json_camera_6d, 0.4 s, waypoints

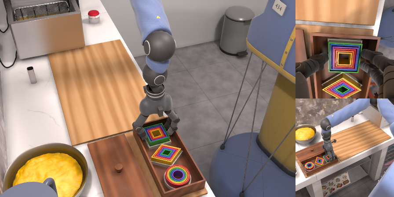R 30 116 1223, 3 73 68, 94 -26 24, 71, tips 0 -48 177, 15 46 178, -15 46 178. Base. Camera 958, 0 -75 -67
{"arm": {"position": [0.030, 0.116, 1.223], "rotation": [-0.349, -0.631, 0.693, 0.937, -0.259, 0.235], "gripper": 0.071, "thumb": [0.000, -0.048, 0.177], "index": [0.015, 0.046, 0.178], "middle": [-0.015, 0.046, 0.178]}, "base": [0.000, 0.000, 0.000]}

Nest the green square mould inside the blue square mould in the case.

{"arm": {"position": [0.030, 0.115, 1.223], "rotation": [-0.349, -0.626, 0.698, 0.937, -0.256, 0.238], "gripper": 0.079, "thumb": [0.000, -0.051, 0.177], "index": [0.015, 0.050, 0.178], "middle": [-0.015, 0.050, 0.178]}, "base": [0.000, 0.000, 0.001]}
